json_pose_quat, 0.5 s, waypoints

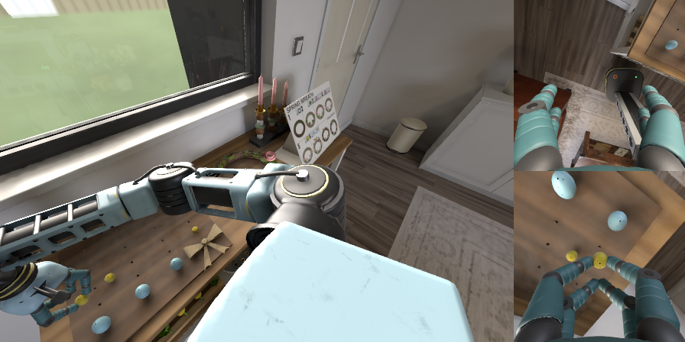R 510 19 84, 0 0 -100, -16 99 0, 15, tips 19 -15 131, 19 16 131, -19 4 131, -19 -7 131. L 345 307 282, 0 0 -100, 0 -100 0, 112, tips 19 66 131, 19 -66 131, -19 -66 131, -19 66 131. Base. Head -67 45. Camera 85 -73 582, 27 -65 -71, -92 -39 0
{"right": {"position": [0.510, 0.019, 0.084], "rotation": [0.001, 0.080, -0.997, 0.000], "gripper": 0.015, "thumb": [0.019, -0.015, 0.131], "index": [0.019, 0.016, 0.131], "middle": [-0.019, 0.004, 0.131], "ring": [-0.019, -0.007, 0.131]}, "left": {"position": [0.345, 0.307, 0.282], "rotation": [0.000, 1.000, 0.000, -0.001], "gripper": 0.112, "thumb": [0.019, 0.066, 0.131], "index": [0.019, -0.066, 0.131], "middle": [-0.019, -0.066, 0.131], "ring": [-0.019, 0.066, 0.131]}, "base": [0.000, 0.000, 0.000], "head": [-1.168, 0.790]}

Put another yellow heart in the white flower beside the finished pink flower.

{"right": {"position": [0.433, -0.159, 0.113], "rotation": [0.002, 0.080, -0.997, 0.001], "gripper": 0.001, "thumb": [0.019, -0.007, 0.128], "index": [0.019, 0.003, 0.125], "middle": [-0.019, -0.009, 0.124], "ring": [-0.019, 0.005, 0.124]}, "left": {"rotation": [0.000, 1.000, 0.000, 0.000]}}
